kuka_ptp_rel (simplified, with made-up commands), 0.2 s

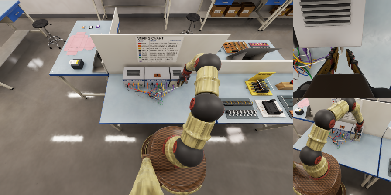R joints 16 45 34 64 2 35 -18, 690 -181 117, 4 1 -100, 1 -100 0, 26. Torso joints 415. Base. Head 0 63. Camera 46 188 1086, 44 0 -90, 0 -100 0

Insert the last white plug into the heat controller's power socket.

PTP_REL {A1 0.74, A2 -6.27, A3 2.39, A4 5.94, A5 0.15, A6 -2.07, A7 -0.90}
